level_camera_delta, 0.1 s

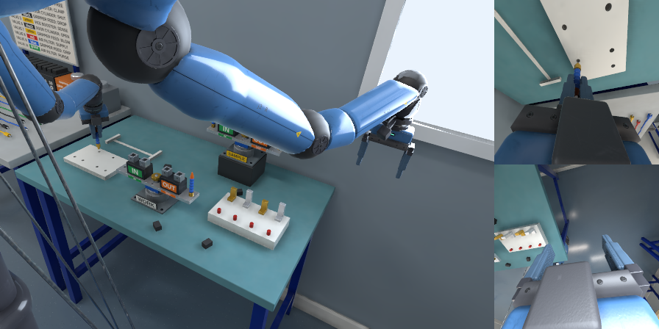R 402 460 752, 0 100 0, 88 0 -47, 94. L -530 678 1170, -11 98 18, -86 0 -52, 12. Base. Camera 779, 5 55 84, 100 -10 0

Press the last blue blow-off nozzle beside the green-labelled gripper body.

R500500499 L512474487499507499488 B500500500
